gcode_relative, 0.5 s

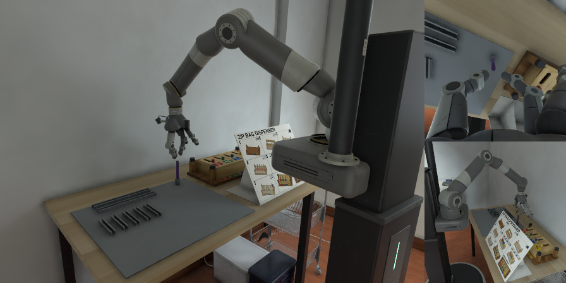R 642 242 162, 2 -4 -100, 51 -86 5, 24, tips 0 -24 176, 30 124 157, 0 23 178, -30 125 157. Base. Camera -404 749 493, 81 -54 -24, -55 -84 2

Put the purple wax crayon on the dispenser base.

G91 G1 X-0.1 Y2.4 Z-2.0 A-0.2 B0.0 C-0.7 S24.0
